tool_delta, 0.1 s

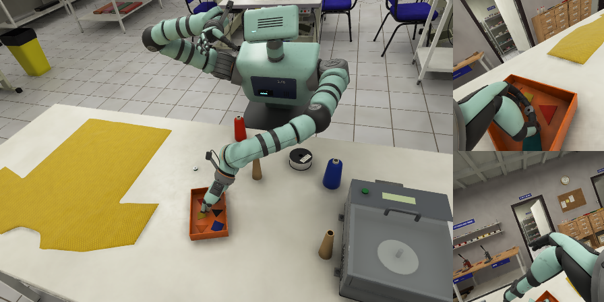R -52 323 775, 52 27 -81, -77 -26 -58, 81, tips 13 -10 103, 18 89 104, 3 90 105. L -150 746 550, -34 93 14, 38 0 93, 6, tips 15 -25 90, 15 -51 92, 5 -37 56. Camera 1563, -8 68 73, 99 11 0

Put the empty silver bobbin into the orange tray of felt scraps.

R500500500500500500500 L498500504500500500497t500499499i500503499m500500500
